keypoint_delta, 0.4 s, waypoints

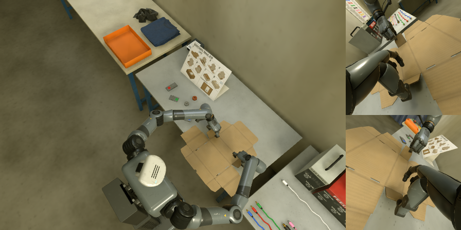R 415 1576 468, 0 100 4, -47 -3 88, 36, tips 17 9 112, 27 80 112, 6 44 75, -13 40 67. L 251 1573 683, 4 100 -3, -69 5 72, 34, tips 17 -11 110, 27 -80 112, 6 -44 75, -13 -40 67. Base. Camera 2438, -3 88 47, 100 3 0

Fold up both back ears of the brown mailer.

R479493533476503543515486538t500508497i500500500m500500500r500500500 L522493470531502468543486502t501496499i500500500m500501500r500500500 B500500500
